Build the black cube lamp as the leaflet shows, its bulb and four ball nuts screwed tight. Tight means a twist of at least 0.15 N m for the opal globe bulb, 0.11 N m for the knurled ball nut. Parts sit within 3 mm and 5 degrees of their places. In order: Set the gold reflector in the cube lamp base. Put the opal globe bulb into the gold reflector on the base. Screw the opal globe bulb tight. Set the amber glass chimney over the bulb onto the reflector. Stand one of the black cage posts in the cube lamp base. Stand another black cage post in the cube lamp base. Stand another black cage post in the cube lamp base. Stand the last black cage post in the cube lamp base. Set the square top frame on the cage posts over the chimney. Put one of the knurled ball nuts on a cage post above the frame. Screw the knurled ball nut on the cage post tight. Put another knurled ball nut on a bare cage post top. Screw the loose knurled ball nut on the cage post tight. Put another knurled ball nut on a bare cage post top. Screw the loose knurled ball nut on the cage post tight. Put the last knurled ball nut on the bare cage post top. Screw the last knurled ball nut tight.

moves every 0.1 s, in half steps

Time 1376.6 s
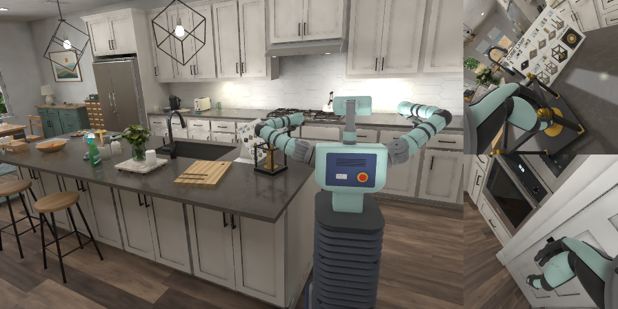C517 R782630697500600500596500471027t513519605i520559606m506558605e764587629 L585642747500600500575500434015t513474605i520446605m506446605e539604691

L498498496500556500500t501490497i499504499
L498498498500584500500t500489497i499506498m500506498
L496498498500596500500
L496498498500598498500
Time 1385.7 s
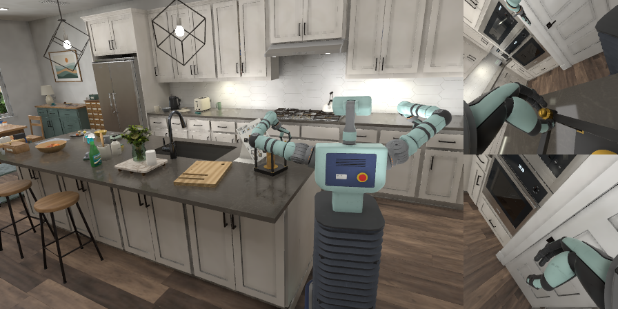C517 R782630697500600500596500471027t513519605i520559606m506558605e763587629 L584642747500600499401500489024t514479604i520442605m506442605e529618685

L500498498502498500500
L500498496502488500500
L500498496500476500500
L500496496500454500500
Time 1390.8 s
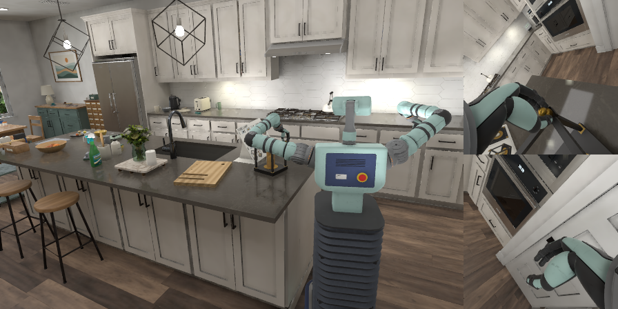C517 R782630697500600500596499471027t513519605i520559606m506558605e763587629 L584642747500600500418500442011t515472604i520448604m505449604e523613676

L502496498500532500500
L502496496502532500500t499480492
L502496496502532500500t498481492e513508521
L502496496500530500500
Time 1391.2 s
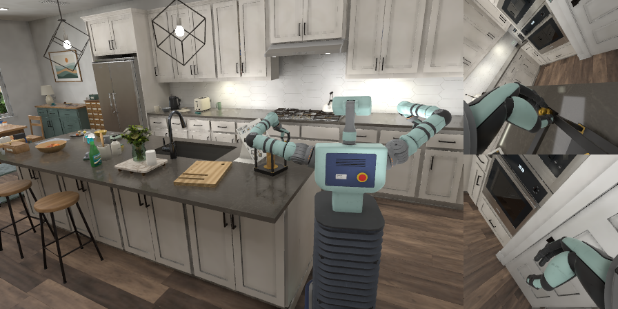C517 R782630697500600500596499471027t513519605i520559606m506558605e763587629 L584642747500600500407500463011t517472604i519448605m506449604e525616679

L502496498500530500500
L502496498500532500500t495481492
L502496496500532500500
L502496496500528502500
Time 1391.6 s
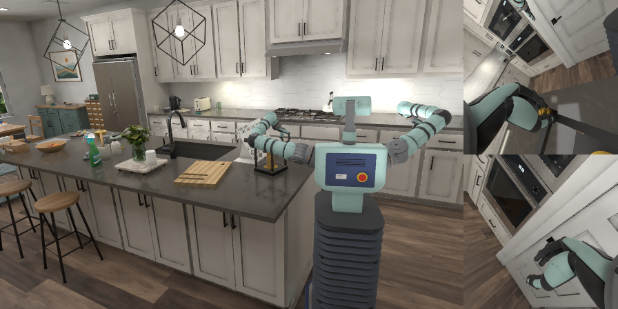C517 R782630697500600500596499471027t513519605i520559606m506558605e763587629 L584642747501600500401501485011t518472604i519448605m505449604e528618683

L502496496500518502500
Lt493481492
L502496496500502500500
Lt492481492
Lt494486495i500507498m500505498
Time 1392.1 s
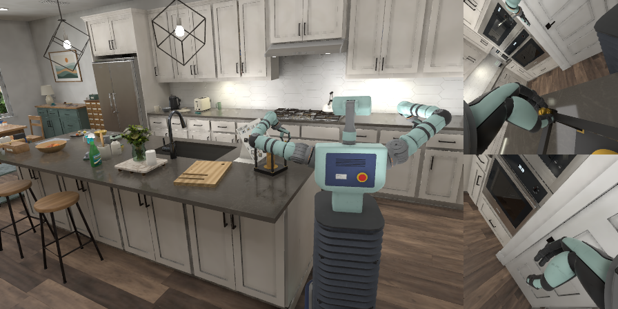C517 R782630697500600500596499471027t513519605i520559606m506558605e764587629 L584642747500600500400500490011t518472604i519447605m505449604e529619685

Lt497495498i500502499m500502499
Lt500501500i500499500m500499500
Lt500501500m500498500
Lt500501500i500498500m500498500
Lt500502500i500497500m500497500
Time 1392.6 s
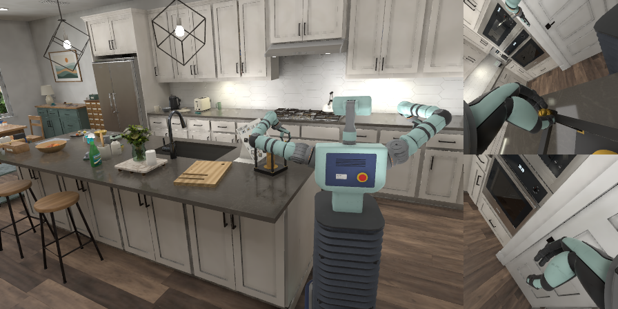C517 R782630697500600500596500471027t513519605i520559606m506558605e764587629 L584642747500600500400500491016t518475604i519446605m505447604e529619685

Lt499502500m500497500
Lt499502500i500499500
L498498498500498500500
L498498498500488500500
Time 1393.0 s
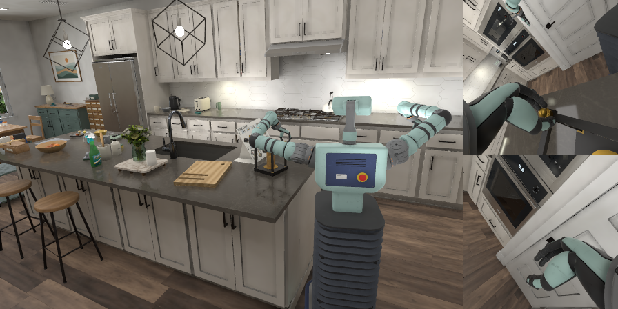C517 R782630697500600500596500471027t513519605i520559606m506558605e763587629 L584642747500600500401500489020t518477604i519444605m505445604e529619685

L500496496500474500500t495498501i501500501m500501501
L500496496500444500500t495497501i501502501m500503501
L500496496500420500500t496496500i500503500
L500496496502438500500t498500500i500505500m500504500
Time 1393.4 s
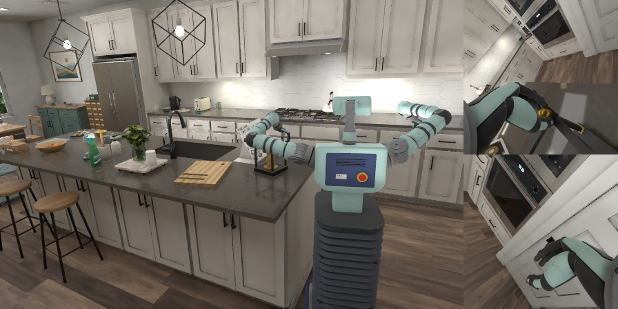C517 R782630697500600500596500471027t513519605i520559606m506558605e763587629 L584642747500600499415499448016t513475605i520446605m505446605e525615678

L500496496502470498500t500493498i499503499m500502499
L500496498500488498500t502485495i499505498m500506497
L500498500500498500500t503477491i499508496m499510495
L500496500500514500500t502481493i499507498m499508496
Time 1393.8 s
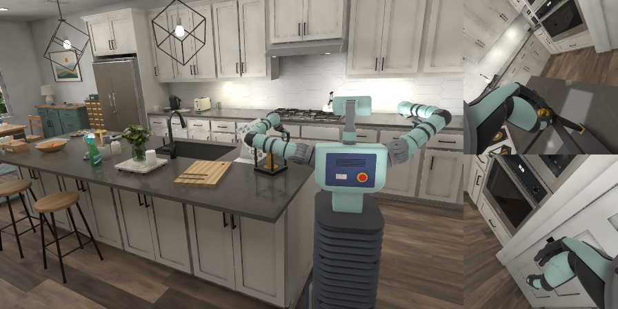C517 R782630697500600500596500471027t513519605i520559606m506558605e763587629 L584642747500600500418500442011t513472604i520449604m505448605e524613676

L500496498500526500500t502480492m499509496
L500496498502532500500t501480492i498508497
L502496498500534500500
L502496498500534500500i499509496
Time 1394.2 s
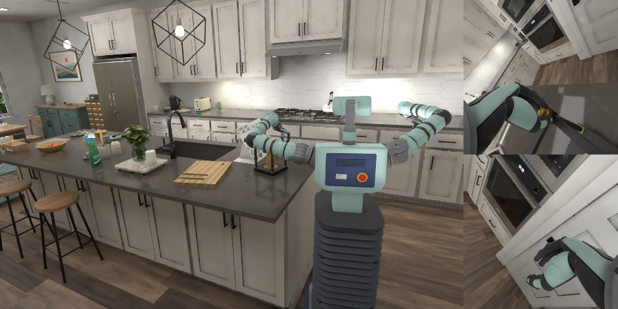C517 R782630697500600500596500471027t513519605i520559606m506558605e763587629 L584642747500600500407500463011t515472604i519448604m504449604e525616679

L502496498500532500500
L502496498500532500500
L502496498500532500500t496481492i499509497
L502496498502520500500
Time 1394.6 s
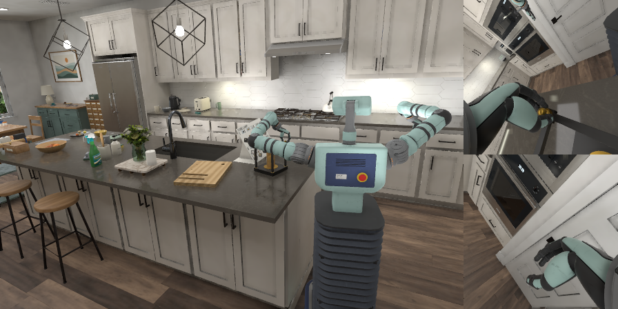C517 R782630697500600500596499471027t513519605i520559606m506558605e763587629 L584642747500600500401500484010t517472604i520448604m504449604e528618684

L502496498502508500500
hold
Lt493481492m501506497
Lt496486495i499507498m500505498
Lt498495498i499502499m500502499
Lt500501500i500499500m499500500
Lt500501500i500499500m500499500
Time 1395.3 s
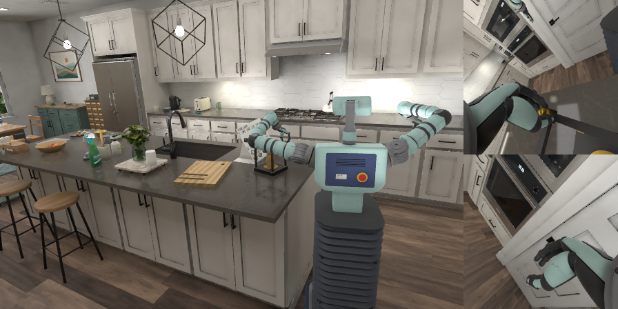C517 R782630697500600500596500471027t513519605i520559606m506558605e763587629 L584642747500600500401500485013t518473604i520447604m504449604e529619684

Lt499501500i500498500m500498500
Lt499502500i500497500m500497500
Lt499503500i500497500m500496500
Li500499500
hold
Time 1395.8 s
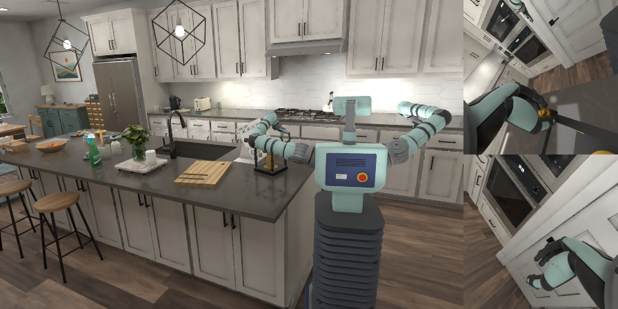C517 R782630697500600500596500471027t513519605i520559606m506558605e763587629 L584642747500600500401500486020t518477604i520444604m504445604e529619684

Lt498502500m500498500
Lt497502501i500498501m501498501
Lt496502500m501498501
Lt497502500
Li500499500m501499500
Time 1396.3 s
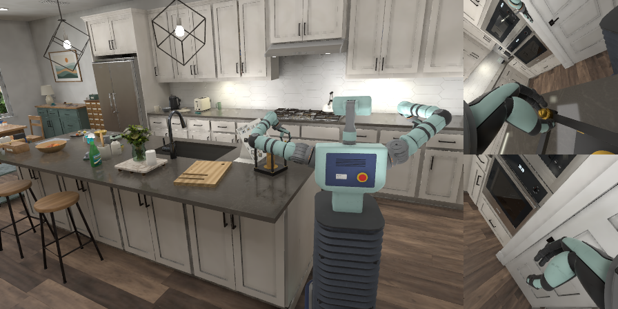C517 R782630697500600500596500471027t513519605i520559606m506558605e763587629 L584642747500600500401500486024t514479604i520442605m505442605e529619684

hold
L500492498
L500476496
L502460496498498500500t499503500i500497500m500497500
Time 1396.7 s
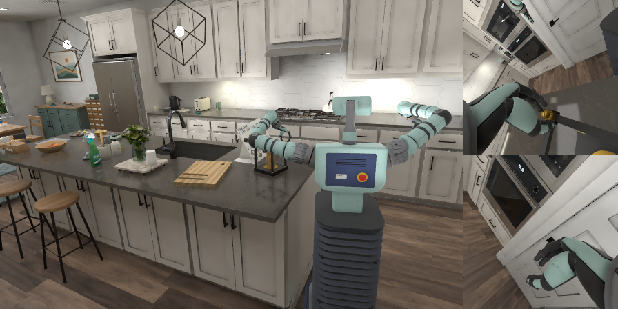C517 R782630697500600500596500471027t513519605i520559606m506558605e763587629 L584639747500600500401500486026t513480604i520442605m506442605e529618684

L510452492496492498500t499509500i500491500m500491500
L522452491494486494500t500512500i500488500m500488500
L535460488490478492500t500509500
L543470486486470489500
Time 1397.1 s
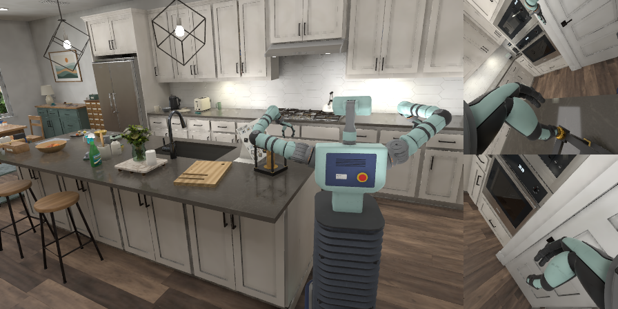C517 R782630697500600500596500471027t513519605i520559606m506558605e763587629 L590630745505600494404503472048t513491604i520430605m506430605e530615685

L545474484487468487500
L547474482487468485500
L547474482487466485500
L547474482487466487500
